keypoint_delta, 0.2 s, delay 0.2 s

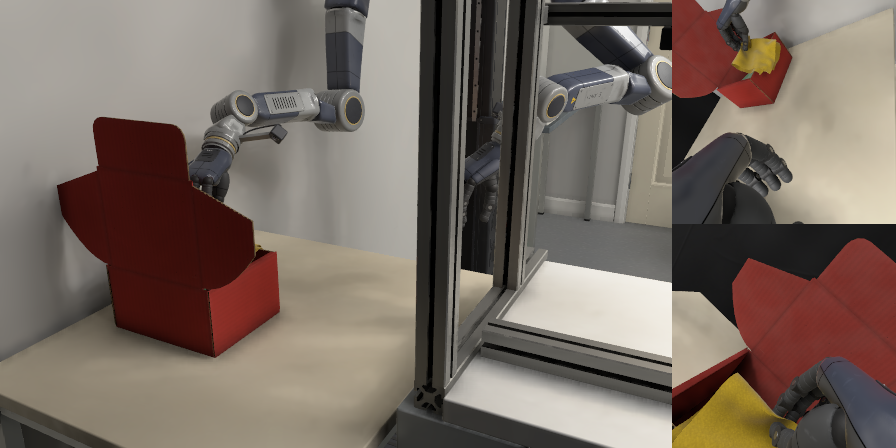R -229 389 1081, -9 95 -29, -27 -30 -91, 0, tips 16 42 122, 20 57 125, 4 57 124, -12 53 122, -28 55 109. L 230 406 1150, 0 100 0, 98 0 20, 39, tips 14 -20 124, 21 -74 125, 4 -74 125, -13 -74 122, -28 -77 109. Base. Camera 549, -1 34 94, 100 3 0

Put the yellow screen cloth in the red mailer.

R490519485498498489500500498t500505498i501496499m500499500r500501500l500501500 L500500500505500501496500499t500500500i500500500m500500500r500500500l500500500 B500500500
